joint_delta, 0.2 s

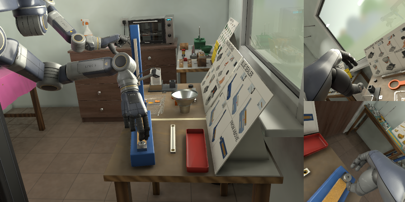R joints -63 54 77 84 -85 -80 64, 495 -187 115, 0 0 -100, 20 -98 0, 37, tips 15 21 124, 24 73 126, 6 73 125, -10 40 66, -21 39 60. L joints 93 99 -130 129 -37 -56 129, 452 379 273, 68 18 -71, -68 -18 -71, 48, tips 15 -15 124, 24 -78 125, 6 -79 125, -10 -40 66, -21 -39 59. Torso joints 635. Base. Camera 511 -1008 554, 3 93 -37, 100 -6 -7

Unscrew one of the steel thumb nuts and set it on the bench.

R500493503498505505504501t500500500i500500500m500500500r500500500l500500500 Lt500500500i500500500m500500500r500500500l500500500 B500500500
